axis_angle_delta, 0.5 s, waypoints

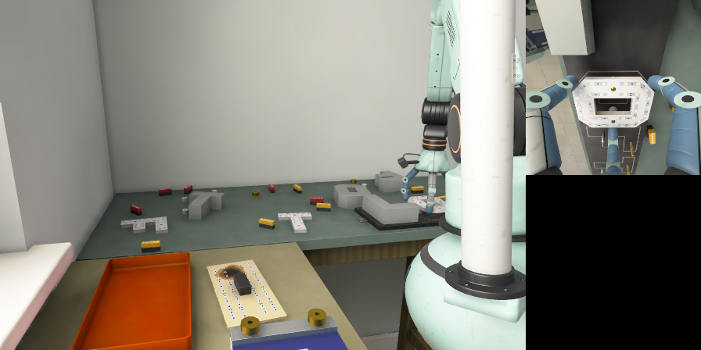R 199 -336 45, 0 0 -100, 46 -89 0, 110, tips 0 -63 147, 54 31 147, -55 31 146. Base. Camera -205 687 381, 70 -66 -25, -69 -73 0

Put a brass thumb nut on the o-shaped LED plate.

position: 0.0 0.0 1.1; gripper: 12.3; thumb: 0.0 -0.7 0.0; index: 0.7 0.4 0.0; middle: -0.5 0.4 0.0
base: 0.0 0.0 0.0
